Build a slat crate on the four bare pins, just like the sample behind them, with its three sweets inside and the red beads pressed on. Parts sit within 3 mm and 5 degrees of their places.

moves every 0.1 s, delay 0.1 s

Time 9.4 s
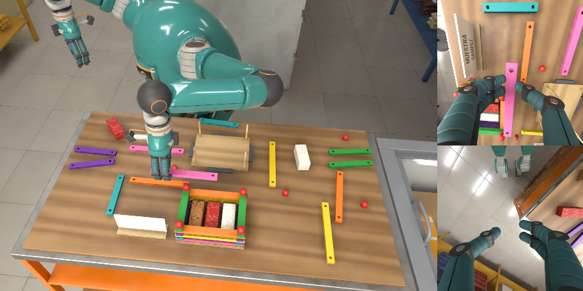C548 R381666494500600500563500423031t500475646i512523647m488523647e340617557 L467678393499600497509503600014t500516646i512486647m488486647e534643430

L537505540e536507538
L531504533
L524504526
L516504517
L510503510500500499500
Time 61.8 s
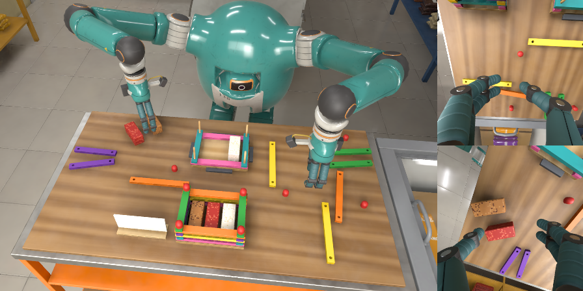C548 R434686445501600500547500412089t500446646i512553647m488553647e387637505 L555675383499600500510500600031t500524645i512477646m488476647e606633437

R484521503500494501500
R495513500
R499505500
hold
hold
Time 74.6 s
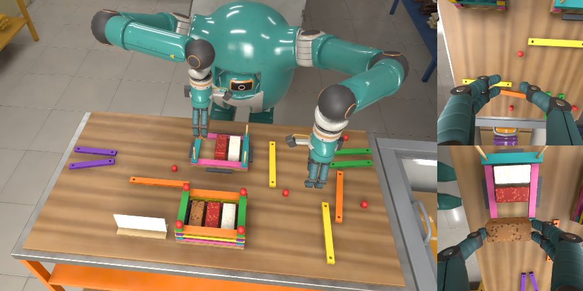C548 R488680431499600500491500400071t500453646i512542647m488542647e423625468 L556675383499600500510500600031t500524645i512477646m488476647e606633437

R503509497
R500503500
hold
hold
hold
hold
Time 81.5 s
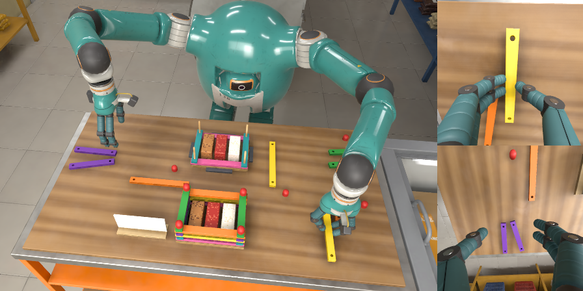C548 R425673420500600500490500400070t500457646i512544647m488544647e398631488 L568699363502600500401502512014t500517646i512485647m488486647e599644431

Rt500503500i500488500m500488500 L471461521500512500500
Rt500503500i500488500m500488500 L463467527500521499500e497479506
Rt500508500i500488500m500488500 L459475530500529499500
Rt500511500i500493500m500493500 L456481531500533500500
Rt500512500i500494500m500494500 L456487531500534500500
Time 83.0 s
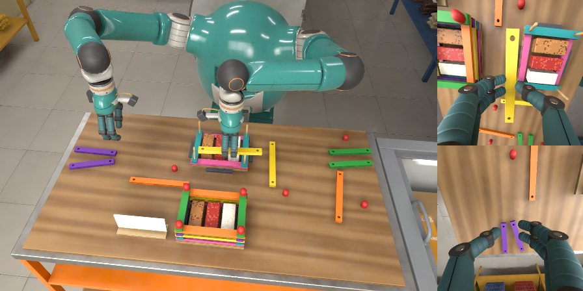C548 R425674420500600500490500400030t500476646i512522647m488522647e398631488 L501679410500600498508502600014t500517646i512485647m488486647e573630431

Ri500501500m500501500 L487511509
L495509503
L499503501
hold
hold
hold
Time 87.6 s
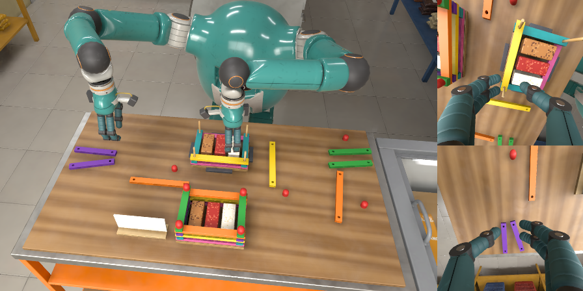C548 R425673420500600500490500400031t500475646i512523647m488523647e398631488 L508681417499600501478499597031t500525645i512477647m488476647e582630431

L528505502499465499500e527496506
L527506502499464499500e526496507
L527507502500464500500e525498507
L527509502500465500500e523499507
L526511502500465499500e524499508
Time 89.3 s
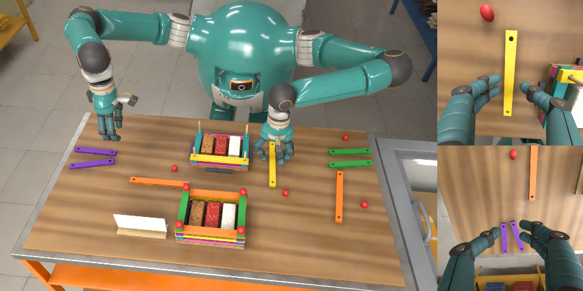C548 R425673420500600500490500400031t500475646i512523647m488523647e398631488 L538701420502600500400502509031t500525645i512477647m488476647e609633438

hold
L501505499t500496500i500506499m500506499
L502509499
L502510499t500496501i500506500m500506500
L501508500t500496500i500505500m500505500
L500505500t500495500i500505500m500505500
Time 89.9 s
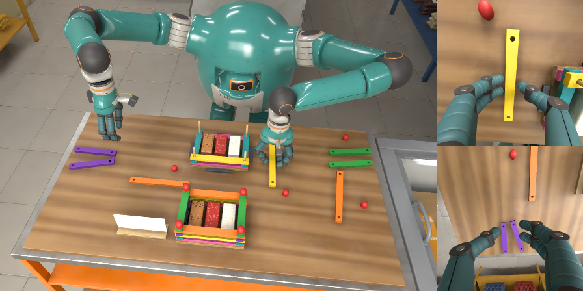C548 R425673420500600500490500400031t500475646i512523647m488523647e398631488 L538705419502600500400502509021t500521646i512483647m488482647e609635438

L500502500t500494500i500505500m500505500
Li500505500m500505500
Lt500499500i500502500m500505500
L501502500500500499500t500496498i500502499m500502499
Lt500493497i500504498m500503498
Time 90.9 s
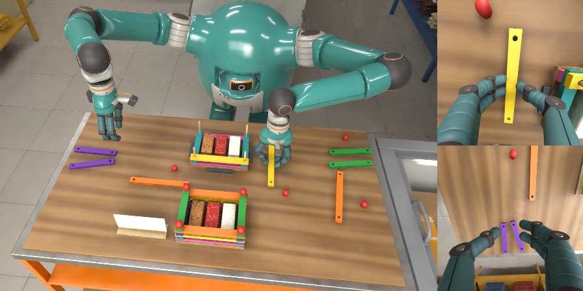C548 R425673420500600500490500400031t500475646i512523647m488523647e398631488 L538705419502600500400502509014t500518646i512487647m488486647e609635438

L501493500
L500484500
L495468503500497500500e497484505
L491457508500493500500e493478506
L485458512500483500500
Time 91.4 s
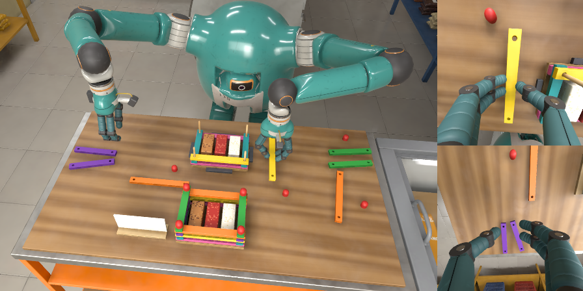C548 R425673420500600500490500400031t500475646i512523647m488523647e398631488 L537693421502600500400502505014t500517646i512486647m488486647e608629440

L481467515500472500500
L479478517500466500500
L477484517500465500500
L476488518500465500500e479482502
L475492519500464501500
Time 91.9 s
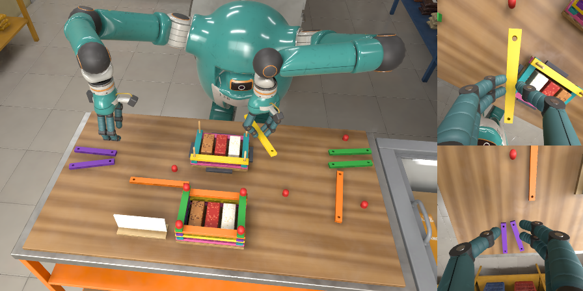C548 R425673420500600500490500400031t500475646i512523647m488523647e398631488 L525680430502600501415503448014t500517646i512486647m488486647e598620440

L475495520500464501500
L474497520501465501500
L474498520501465500500
L474499521500465500500e474484506
L472501522500468501500e472483508
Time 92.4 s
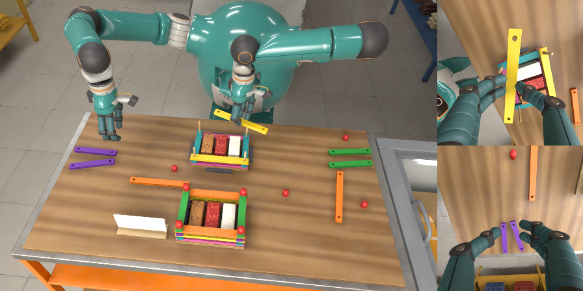C548 R425673420500600500490500400031t500475646i512523647m488523647e398631488 L511679441501600502465503407014t500517646i512486647m488486647e585612442

L471503522500473501500e471491503
L477507517500483500500e477503496
L486510510e485507495
L494506505
L499501502500500501500
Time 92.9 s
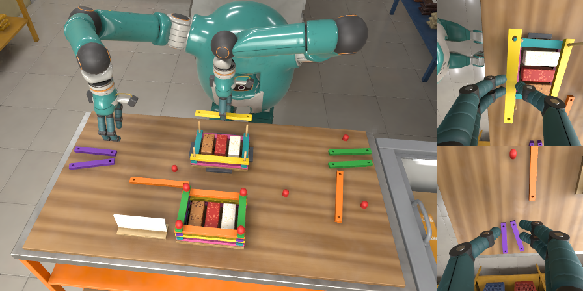C548 R425673420500600500490500400031t500475646i512523647m488523647e398631488 L501682448501600502491502400014t500517646i512486647m488486647e574611441

hold
hold
hold
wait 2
L500501497
L500502494501499499500
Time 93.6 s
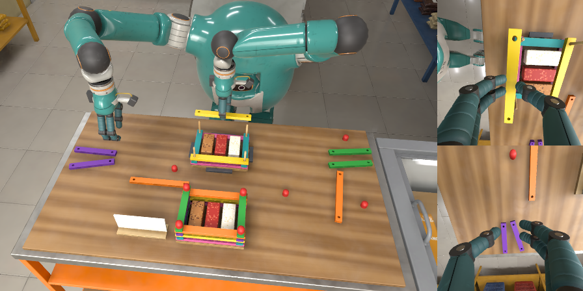C548 R425673420500600500490500400031t500475646i512523647m488523647e398631488 L501682448500600502490502400014t500517646i512486647m488486647e575611441

L500504491502499498500
L500506490
L500507493501500499500
L500507497
L500506499
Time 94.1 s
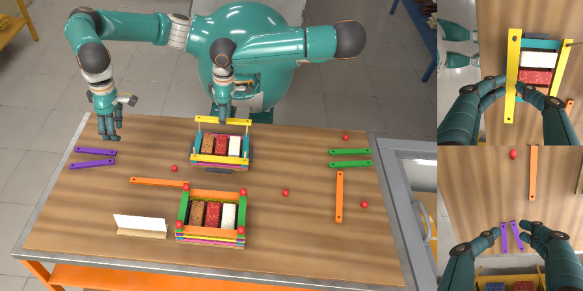C548 R425673420500600500490500400031t500475646i512523647m488523647e398631488 L501685444502600505491505400014t500517646i512486647m488486647e574614439

L500505500
L500503500
Li500505498
hold
hold
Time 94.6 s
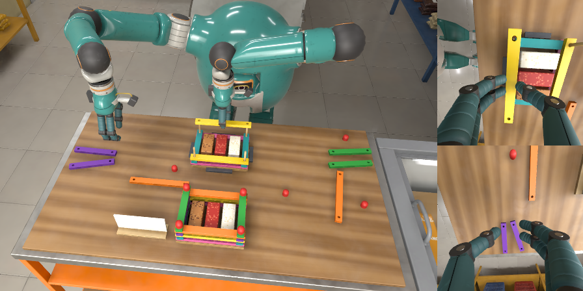C548 R425673420500600500490500400031t500475646i512523647m488523647e398631488 L501687444502600505491505400014t500517646i512486647m488486647e573615439

L500509500
L500517500
L500517500
L500512500
L500507501
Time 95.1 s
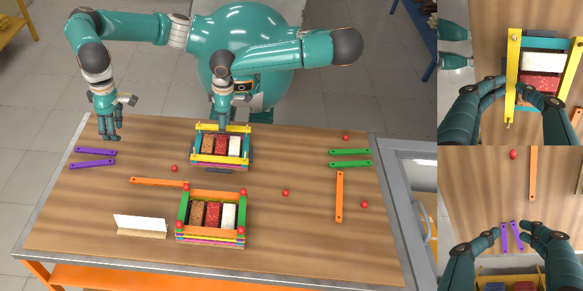C548 R425673420500600500490500400031t500475646i512523647m488523647e398631488 L501693444502600505492505400014t500517646i512486647m488486647e573617437

hold
L500500500
hold
Lt500496499i500504499
L500500500t500499500i500501500m500501500
L500501500t500501500i500499500m500499500
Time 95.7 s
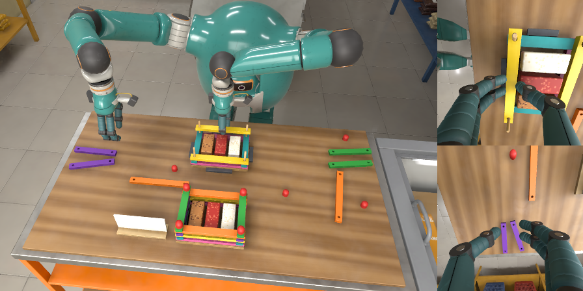C548 R425673420500600500490500400031t500475646i512523647m488523647e398631488 L501694444502600505491505400015t500518646i512486647m488486647e573617437

Lt500502500i500498500m500498500
Lt500503500i500496500m500496500
Lt500504500i500495500m500495500
Lt500505500i500492500m500492500
hold
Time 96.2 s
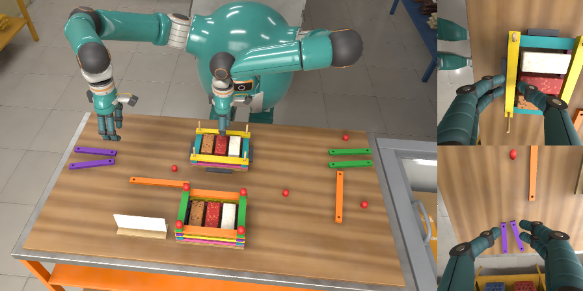C548 R425673420500600500490500400031t500475646i512523647m488523647e398631488 L501694444502600505491505400025t500523646i512481647m488481647e573618437

hold
hold
hold
R496501499 L502491499
R490504498500499500500 L505482496
R479514497500495500500 L518474487
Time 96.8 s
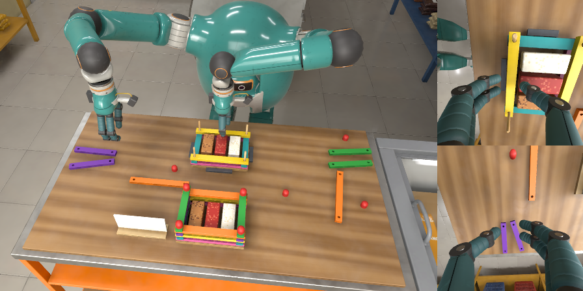C548 R424674420500600500491500400031t500475646i512523647m488523647e398631488 L501691444502600505491505400031t500525646i512477647m488476647e574616438

R469525496499491500500e490510508 L533471477
R464533495499488500500e489513509 L544475469499500500500
R463536495499486500500e490514508 L550481465
R466537495499488500500 L553488464499500500500
R473534496498491500500 L553491463
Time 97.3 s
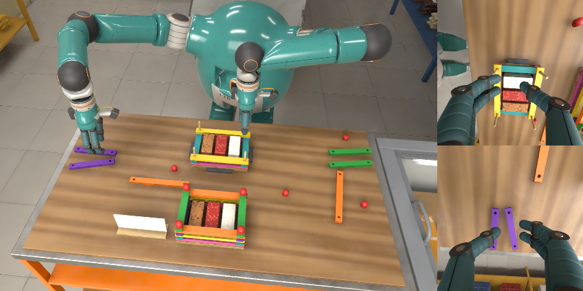C548 R407689417500600499510499401031t500475646i512523647m488523647e393638491 L522679430502600504491504400031t500525646i512477647m488476647e598617442

R484527498499495500500 L553495463499500500500e539510511
R493518499 L553496463e535509513
R499509499 L552496463499500500500
L551497463499499500500
L550497465
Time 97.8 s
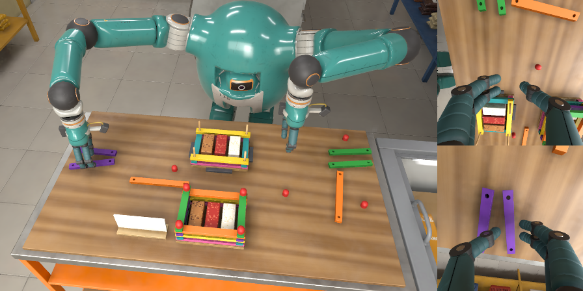C548 R401700416500600498516498401031t500475646i512523647m488523647e391642492 L551676409500600502492502400031t500525646i512477647m488476647e616623448

L549497466498500500500
L546498468e512506506
L542498470e507503504
L532499477
L521501485
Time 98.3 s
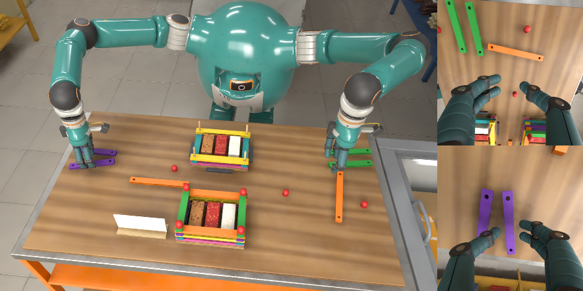C548 R401700416500600498516498401031t500475646i512523647m488523647e391642492 L576675392500600500492500400031t500525646i512477647m488476647e622627450

L510502493
hold
hold
L499499500
R500501500t500505500i500496500m500495500
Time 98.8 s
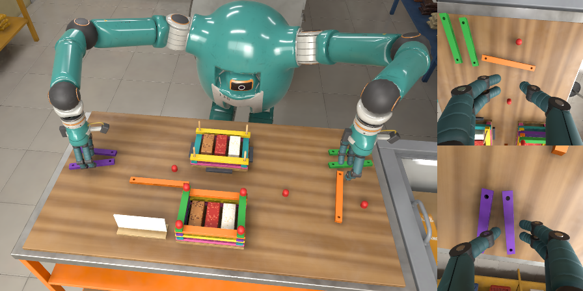C548 R401700416500600498516498401031t500475646i512523647m488523647e391642492 L580675389500600500492500400031t500525646i512477647m488476647e622628450

R499505501t500506500i500495500
R499510501i500495500m500495500
R499511501t500506500i500495500m500495500
R499510500t500506500i500495500m500495500
R499506500t500506500i500495500m500495500
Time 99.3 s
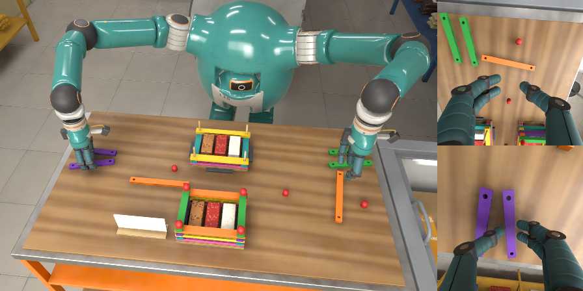C548 R400704417500600498516498401018t500483646i512518647m488517647e391644492 L580675389500600500492500400031t500525646i512477647m488476647e622628450

R500502500t500501500i500498500m500499500
Rt500504498i500498499m500497499
Rt500506497i500496498m500495498
hold
Rt500507498i500496499
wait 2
R502494500
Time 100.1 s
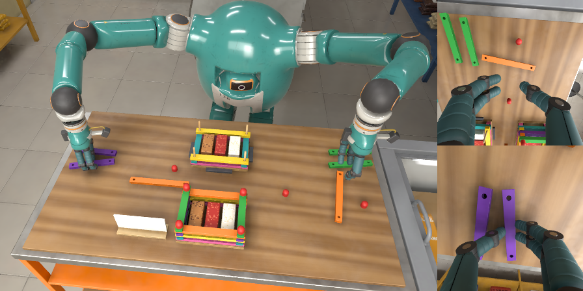C548 R400704417500600498516498401014t500484646i512516647m488516647e391644492 L580675389500600500492500400031t500525646i512477647m488476647e622628450

R506486500
R520477501500498500500
R536473503500496500500e506486497
R549475504500491500500e508486494
R554479505500486500500e509489491
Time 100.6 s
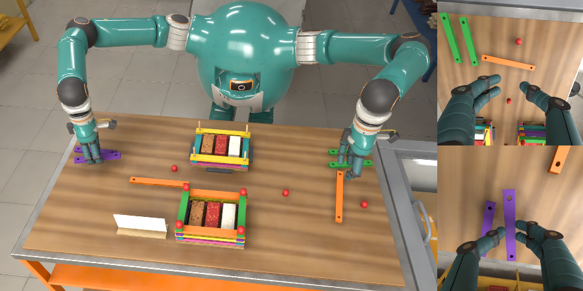C548 R411694418500600498521498402014t500485646i512516647m488516647e393639491 L580675389500600500492500400031t500525646i512477647m488476647e622628450

R557483505500482500500e511492487
R558485505500479500500e514491484
R558487505501477500500e517492481
R559488505501476499500e520491479
R559490505500476499500
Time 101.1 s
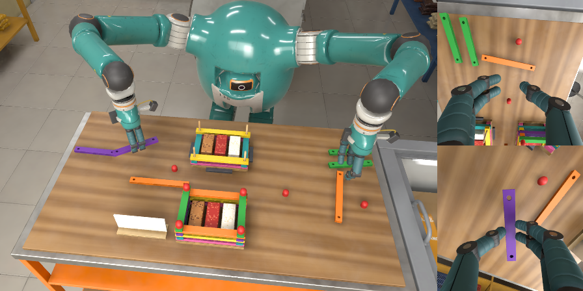C548 R443686421501600498555498417014t500485646i512516647m488516647e401634482 L580675389500600500492500400031t500525646i512477647m488476647e622628450

R558489505500477499500
R558491505500477500500
R558491505500477500500e532492476
R558491505500478500500e535492477
R557492505500478499500e537493478
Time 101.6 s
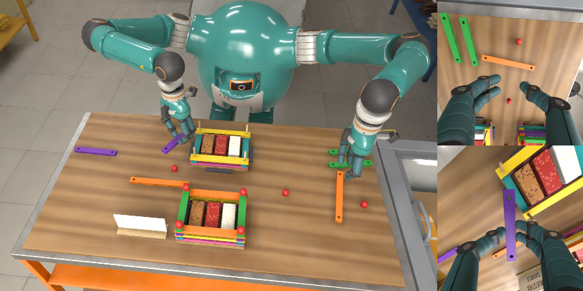C548 R475680423501600499585498448014t500485646i512516647m488516647e418630469 L580675389500600500492500400031t500525646i512477647m488476647e622628450

R555493504500478499500
R554493504500479500500 L500500500
R553496504500482500500
R552498504500486500500
R550501504500490499500e542498489
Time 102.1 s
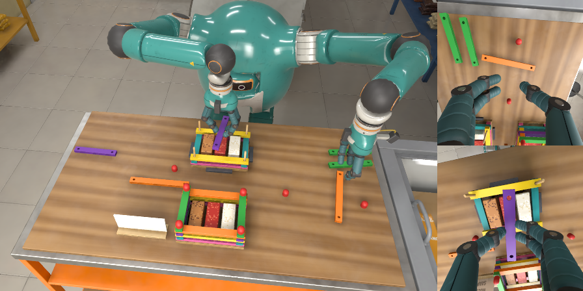C548 R505677426502600500599498483014t500485646i512516647m488516647e440629459 L580675389500600500492500400031t500525646i512477647m488476647e622627450

R545505504500494499500e537498493
R531509503
R517510502
R506507500
hold
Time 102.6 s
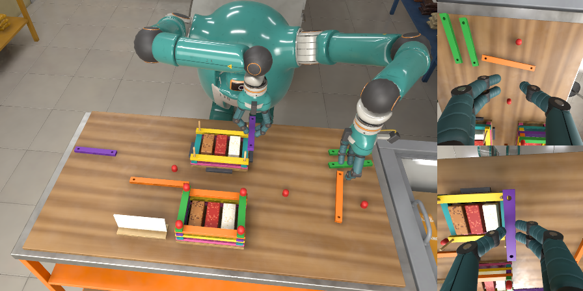C548 R522681428502600500600498491014t500485646i512516647m488516647e452630456 L580675389500600500492500400031t500525646i512477647m488476647e622628450

Ri500495498
R500500500
hold
hold
hold
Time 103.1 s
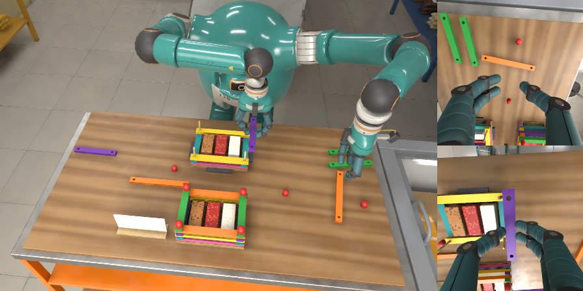C548 R522681428503600500600497491014t500485646i512516646m488516647e452630456 L580675389500600500492500400031t500525646i512477647m488476647e622628450

R497501500
R494502501
R491504501
R489505501501499501500
R493507501
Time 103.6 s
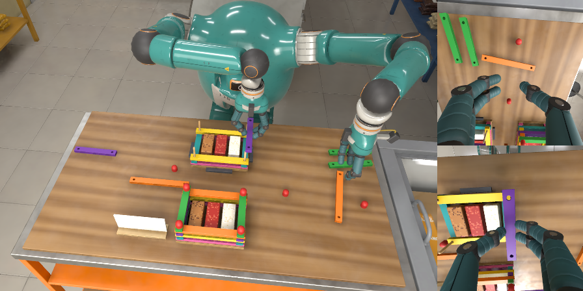C548 R519682428502600500600498491014t500485646i512516646m488516647e449631457 L580675389500600500492500400031t500525646i512477647m488476647e622628450

R497507500
R500507500
R500505500
R500503500
hold
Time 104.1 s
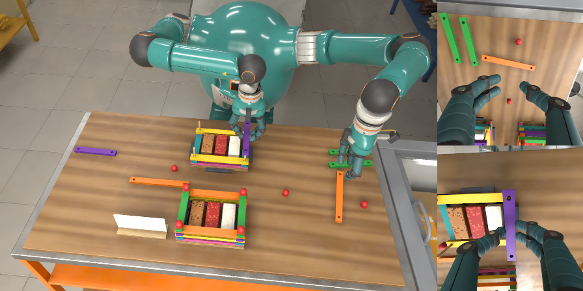C548 R518685428502600501600498491014t500485646i512516646m488516647e448632456 L580675389500600500492500400031t500525646i512477647m488476647e622628450

hold
hold
R500508500
R500516500
R500517500
R500512500
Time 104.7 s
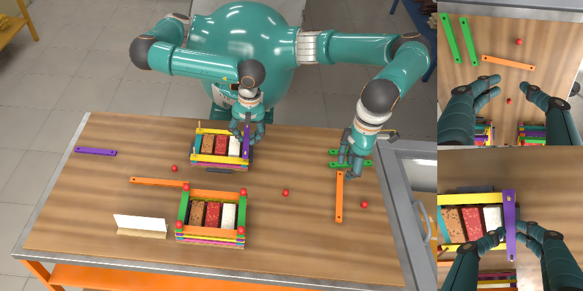C548 R518691428502600501600498491014t500485646i512516646m488516647e448635455 L580675389500600500492500400031t500525646i512477647m488476647e622628450

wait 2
R500500500
hold
Rt500505498i500497499m500496499
Rt500502500i500499500m500499500
R500501500t500499500i500501500m500501500
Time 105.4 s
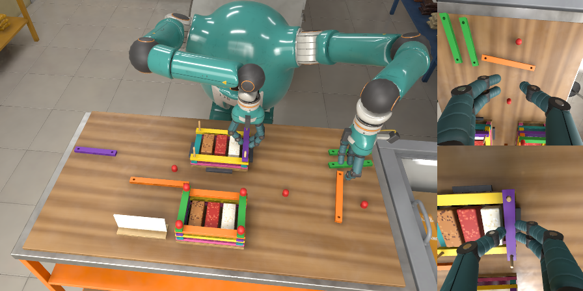C548 R518692428502600501600498491014t500485646i512516647m488516647e447636455 L580675389500600500492500400031t500525646i512477647m488476647e622628450

Rt500498500i500502500m500502500
Rt500497500i500503500m500503500
Rt500496500i500504500m500505500
Rt500493500i500506500m500506500
hold
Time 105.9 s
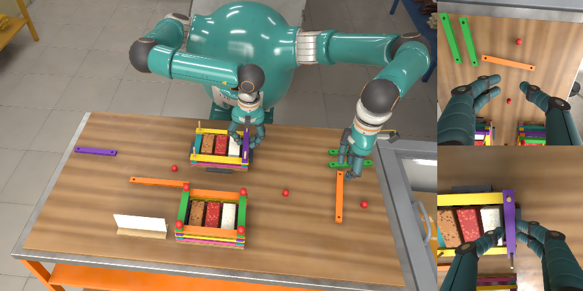C548 R518692428502600501600498491022t500480646i512520647m488520647e447636455 L580675389500600500492500400031t500525646i512477647m488476647e622628450

Ri500503500
hold
hold
R498493500
R493486500e494489505
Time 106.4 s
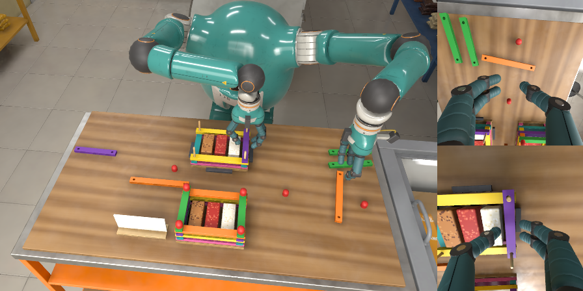C548 R518691428502600501600498491031t500476646i512523647m488524647e447635455 L580675389500600500492500400031t500525646i512477647m488476647e622628450

R478480500500502500500
R461480501500505500500
R448484501500512500500
R442490502500518500500
R441494502500524500500e452495525
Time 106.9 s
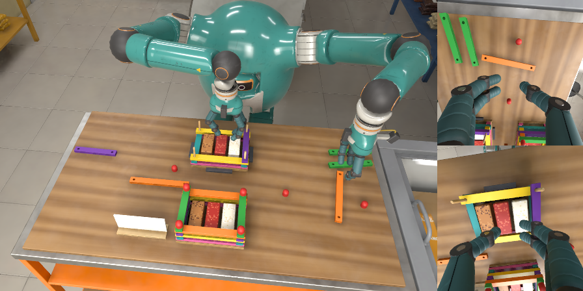C548 R496683428502600500597498475031t500476646i512523647m488524647e429631462 L580675389500600500492500400031t500525646i512477647m488476647e622628450

R441496501500528500500e455495528
R441498501500529500500e459498529
R440500501500530500500e461502530
R440501501500530501500e465504530
R441501501500529501500e469503531
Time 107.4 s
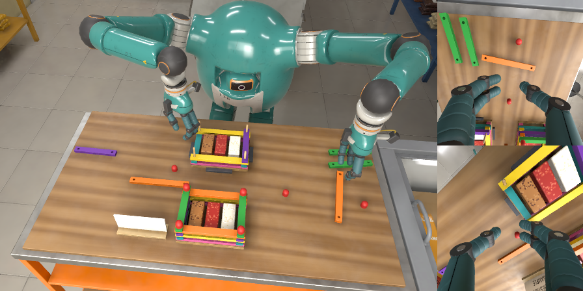C548 R463682429502600498570497428031t500476646i512523647m488524647e406631478 L580675389500600500492500400031t500525646i512477647m488476647e622627450

R441503501500529500500e473504530
R442503501500529500500e476503530
R443504501500529500500
R444505501500528501500
R446507500501526501500
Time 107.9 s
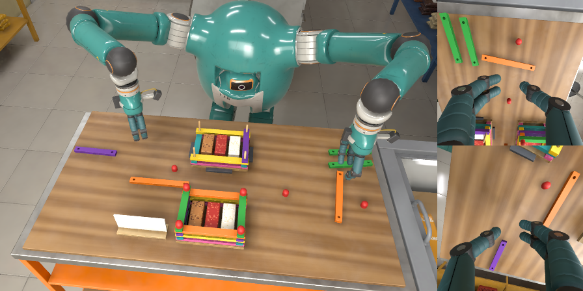C548 R432684429501600497522497403031t500476646i512523647m488524647e393633494 L580675389500600500492500400031t500525646i512477647m488476647e622627450

R447509500500525500500
R449513501500520500500
R452516501500515501500e492505516
R459522500500509501500
R467526500
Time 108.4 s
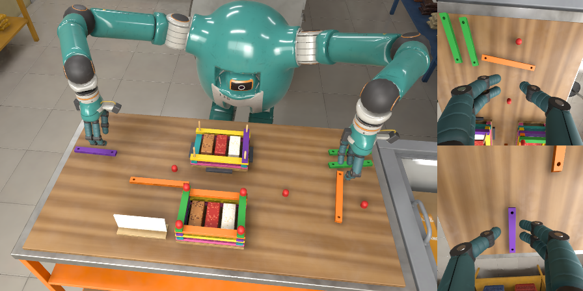C548 R405692430500600498489498401031t500476646i512523647m488524647e388637503 L580675389500600500492500400031t500525646i512477647m488476647e622628450

R480524500500501500500
R492519500
R499510500
hold
hold
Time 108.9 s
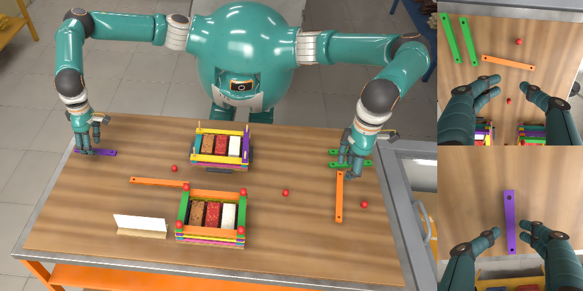C548 R400700430500600498488498401031t500476646i512523647m488524647e386640504 L580675389500600500492500400031t500525646i512477647m488476647e622628450

R500500500
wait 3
R500505500t500506500i500495500m500494500
R499510499
R499512499t500506500i500495500m500494500
R500509500t500506500i500494500m500494500
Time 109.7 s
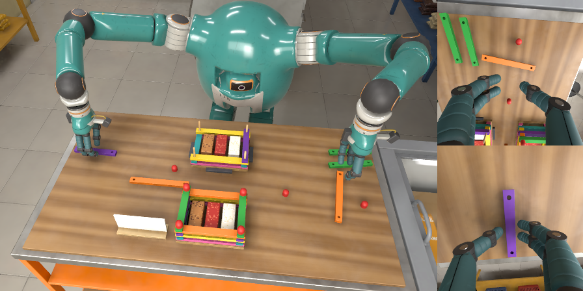C548 R400703429500600498488498401021t500481646i512519647m488518647e386641504 L580675389500600500492500400031t500525646i512477647m488476647e622628450

R501505500t500506500i500495500m500494500
Rt500506500i500494500m500494500
R500502499t500503499i500499499m500498499
Rt500506497i500497498m500496498
Rt500507497i500496498m500495498
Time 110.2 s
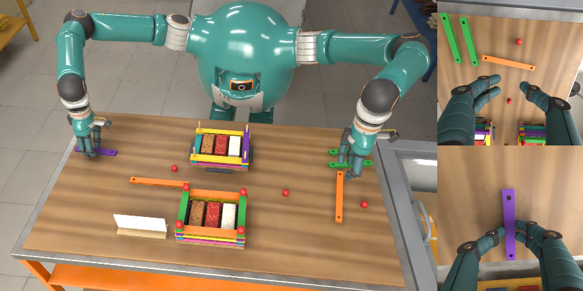C548 R400704430500600498488498401015t500483646i512516647m488515647e386641504 L580675389500600500492500400031t500525646i512477647m488476647e622628450

Rm500495498
Rt500508497
hold
hold
R502494499
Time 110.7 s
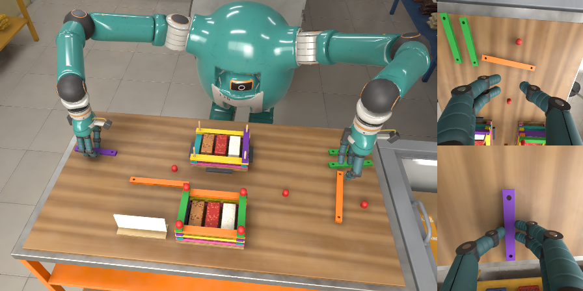C548 R400704430500600498488498401014t500484646i512515646m488515647e386642504 L580675389500600500492500400031t500525646i512477647m488476647e622628450

R507486499499499500500
R522479500499494500500
R538477502500487500500e506488493
R547479502500477500500
R548483502500469500500
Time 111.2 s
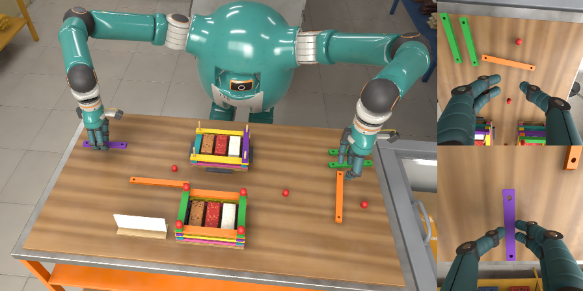C548 R414694430500600497508497400014t500484646i512516647m488515647e388637501 L580675389500600500492500400031t500525646i512477647m488476647e622627450

R547487501500466500500
R546488501500465500500
R546489502501465500500
R546490502500465500500e514494479
R546490501500465500500e516493478
